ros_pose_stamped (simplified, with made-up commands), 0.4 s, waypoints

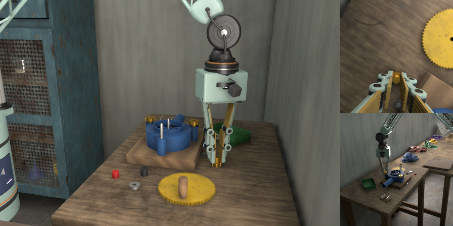R 827 73 37, 0 0 -100, -91 -42 0, 16. Base. Camera 877 -734 407, -22 93 -30, 97 23 1
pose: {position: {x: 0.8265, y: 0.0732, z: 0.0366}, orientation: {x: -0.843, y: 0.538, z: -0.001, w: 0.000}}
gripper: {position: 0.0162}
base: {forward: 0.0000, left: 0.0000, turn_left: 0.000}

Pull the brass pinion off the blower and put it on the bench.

pose: {position: {x: 0.8260, y: 0.0740, z: 0.0355}, orientation: {x: -0.844, y: 0.536, z: -0.001, w: 0.001}}
gripper: {position: 0.0365}
base: {forward: -0.0003, left: 0.0000, turn_left: 0.000}
